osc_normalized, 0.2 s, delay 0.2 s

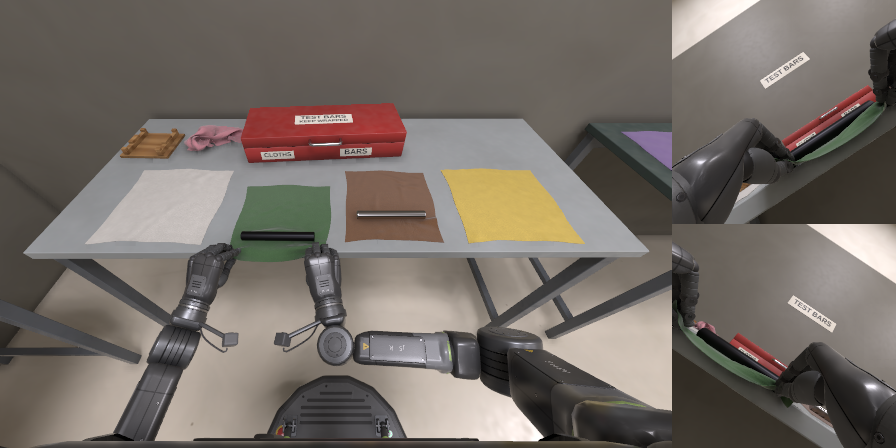R 422 61 874, 86 19 -47, 46 10 88, 0, tips 13 42 126, 18 52 126, 4 50 127, -12 47 121, -28 48 110. L 421 252 874, 86 -18 -47, -46 9 -88, 0, tips 14 -42 125, 22 -51 126, 3 -48 125, -13 -47 122, -28 -49 109. Base. Head 0 49. Camera 81 1 1396, 64 0 -77, 0 -100 0

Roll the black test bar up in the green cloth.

[0.018, -0.003, 0.033, -0.015, 0.054, 0.000, 1.00, 0.000, 0.000, 0.000, 0.000, 0.000, 0.000, 0.000, 0.000, 0.000, 0.000, 0.000, 0.000, 0.000, 0.000, 0.000, 0.018, -0.001, 0.032, 0.026, 0.054, 0.000, 1.00, 0.000, 0.000, 0.000, 0.000, 0.000, 0.000, 0.000, 0.000, 0.000, 0.000, 0.000, 0.000, 0.000, 0.000, 0.000, 0.000, 0.000, 0.000, 0.000, 0.000]
